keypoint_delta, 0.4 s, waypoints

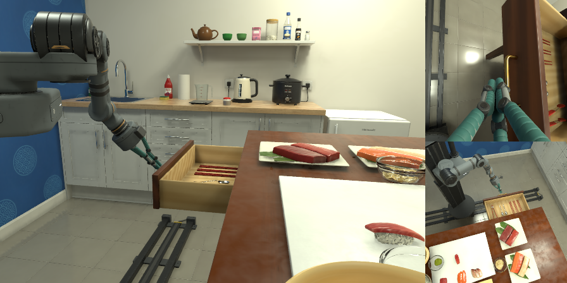R -212 364 1127, 56 77 30, 59 -63 51, 2. Base. Camera 417, 0 23 97, 100 -1 0

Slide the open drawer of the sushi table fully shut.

R550507493505497497501503491 B500500501
